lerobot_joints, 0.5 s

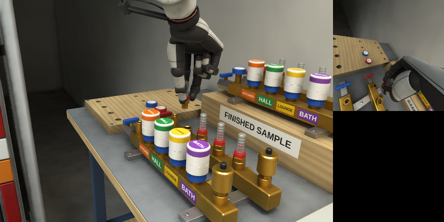R joints 29 15 90 18 65 -86, 648 -184 995, 1 0 -100, 91 41 1, 10, tips 22 51 176, 35 84 178, 8 80 177, -14 61 79, -31 59 72. Torso joints 403. Base. Camera 153 -672 1202, 62 70 -34, 75 -66 2
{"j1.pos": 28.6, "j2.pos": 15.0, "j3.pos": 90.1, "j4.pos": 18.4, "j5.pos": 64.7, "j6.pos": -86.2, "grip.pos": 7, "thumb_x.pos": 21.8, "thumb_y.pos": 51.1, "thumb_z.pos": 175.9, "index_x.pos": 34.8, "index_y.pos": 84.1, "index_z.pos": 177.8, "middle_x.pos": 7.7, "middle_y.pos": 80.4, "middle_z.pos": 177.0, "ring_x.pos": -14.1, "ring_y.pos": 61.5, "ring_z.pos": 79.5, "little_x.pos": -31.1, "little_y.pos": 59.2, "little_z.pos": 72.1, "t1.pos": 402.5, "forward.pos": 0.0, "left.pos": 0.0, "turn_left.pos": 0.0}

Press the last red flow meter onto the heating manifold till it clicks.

{"j1.pos": 33.2, "j2.pos": 16.0, "j3.pos": 92.5, "j4.pos": 20.0, "j5.pos": 65.2, "j6.pos": -92.5, "grip.pos": 0, "thumb_x.pos": 23.8, "thumb_y.pos": 78.1, "thumb_z.pos": 165.9, "index_x.pos": 30.8, "index_y.pos": 68.1, "index_z.pos": 171.8, "middle_x.pos": 7.7, "middle_y.pos": 68.4, "middle_z.pos": 172.0, "ring_x.pos": -14.3, "ring_y.pos": 61.9, "ring_z.pos": 79.1, "little_x.pos": -30.5, "little_y.pos": 59.1, "little_z.pos": 72.2, "t1.pos": 402.6, "forward.pos": 0.1, "left.pos": 0.0, "turn_left.pos": 0.0}
